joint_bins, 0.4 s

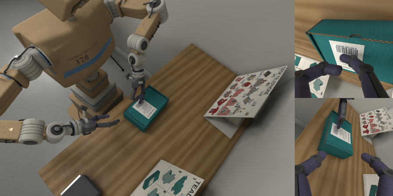R joints 104 76 -101 120 -26 20 129, 426 -207 1011, 37 81 -45, 79 -2 61, 70, tips 0 -44 146, 0 43 146. L joints 114 7 -104 100 -54 -8 93, 455 -23 940, 40 -37 -84, 11 93 -36, 0, tips 0 0 146, 0 -11 109. Torso joints 428. Base. Camera 673 -370 1755, -21 42 -88, 80 59 8

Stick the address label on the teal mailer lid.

128 128 128 127 128 129 128 142 128 128 128 128 128 128 121 126 122 129 134 119 127 0 128 129 128 128 128 128 128 128 128 128
